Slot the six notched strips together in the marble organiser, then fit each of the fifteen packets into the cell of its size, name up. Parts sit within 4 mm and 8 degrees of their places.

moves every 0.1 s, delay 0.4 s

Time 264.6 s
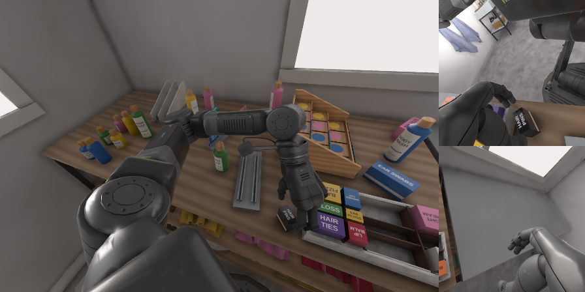C544 R638552235500600500595500532056t515511624i524582625m506582625r490540566l479539559e606546161 L529601296500600500471500596060t515491625i524416625m506416626r490460566l478461560e459573352 E552540

L499512499
L499516499
L499515499
L499511500500500500500
L499507500
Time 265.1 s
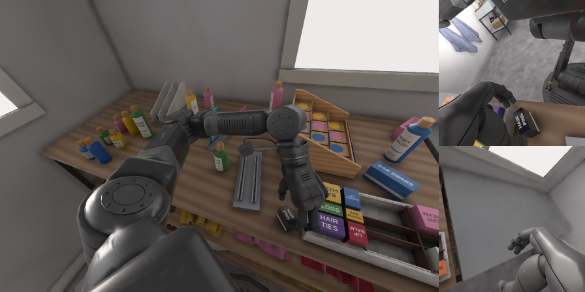C544 R638552235500600500595500532056t515511624i524582625m506582625r490540566l479539559e606546161 L530602296500600500471500596060t515491625i524416625m506416626r490460566l478461560e459573352 E552540

hold
hold
hold
Lt500495500i500506500m500506500
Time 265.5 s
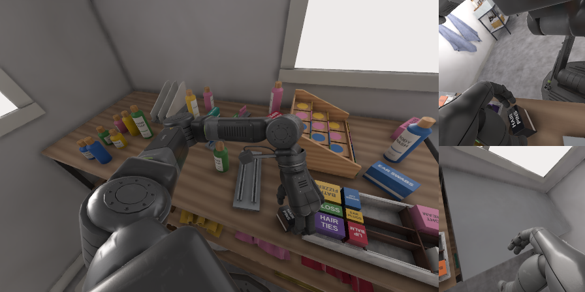C544 R638552235500600500595500532056t515511624i524582625m506582625r490540566l479539559e606546161 L530608296500600500471500596060t515491625i524416625m506416626r490460566l478461560e458576351 E552540

Lt500489500i500511500m500512500
Lt500488500i500511500
Lt500497499i500501499m500502499
Lt500493499i499501499m500502498r500500498l501500498
Lt500488498i499504499m500504498r500500497
